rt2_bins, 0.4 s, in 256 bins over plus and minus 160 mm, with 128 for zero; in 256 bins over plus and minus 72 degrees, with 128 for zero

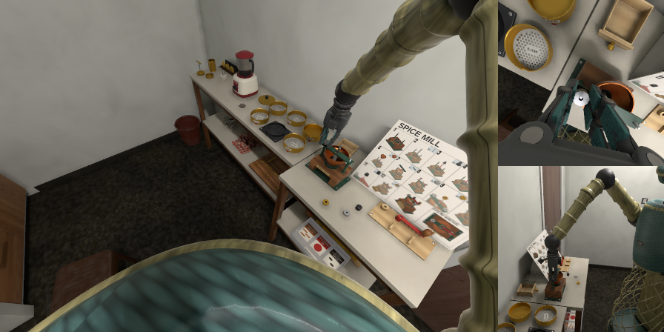R 827 -5 165, 0 0 -100, -26 -97 0, 23. Camera 118 35 729, 58 28 -77, 44 -90 0

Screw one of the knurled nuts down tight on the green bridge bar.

0 128 128 128 128 127 49 255
